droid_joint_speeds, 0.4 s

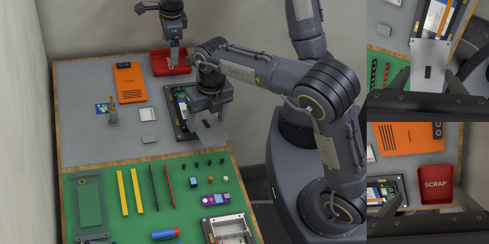R joints 27 18 23 91 -28 72 -6, 452 -342 90, 0 1 -100, 16 -99 -1, 110. L joints -41 32 4 95 -17 69 -14, 368 -43 96, -1 1 -100, -92 -39 0, 76. Torso joints 398. Base. Camera 512 827 1069, -7 -67 -74, -100 5 4

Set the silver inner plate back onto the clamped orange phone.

[0.12, 0.05, 0.09, -0.09, -0.04, 0.04, -0.05, 0.00, -0.12, 0.62, 0.12, -0.62, -0.06, 0.05, -0.20, 0.33, 0.000, 0.000, 0.000, 0.000]
